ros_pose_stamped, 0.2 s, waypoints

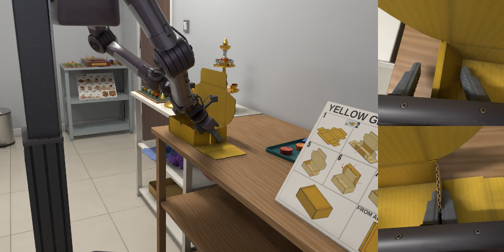R 527 -29 24, 67 1 -75, 1 -100 0, 2. L 521 196 37, 57 18 -80, 12 -98 -14, 60. Base. Camera -160 -1137 456, 43 86 -28, 90 -44 2
right_pose: {position: {x: 0.5269, y: -0.0291, z: 0.0240}, orientation: {x: -0.934, y: -0.005, z: -0.357, w: 0.003}}
right_gripper: {position: 0.0025}
left_pose: {position: {x: 0.5213, y: 0.1960, z: 0.0370}, orientation: {x: -0.948, y: -0.035, z: -0.304, w: 0.083}}
left_gripper: {position: 0.0601}
base: {forward: 0.0000, left: 0.0000, turn_left: 0.000}

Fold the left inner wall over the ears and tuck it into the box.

right_pose: {position: {x: 0.5265, y: -0.0296, z: 0.0171}, orientation: {x: -0.930, y: -0.007, z: -0.369, w: 0.003}}
right_gripper: {position: 0.0000}
left_pose: {position: {x: 0.5221, y: 0.1985, z: 0.0361}, orientation: {x: -0.946, y: -0.037, z: -0.307, w: 0.100}}
left_gripper: {position: 0.0598}
base: {forward: 0.0001, left: 0.0001, turn_left: 0.000}
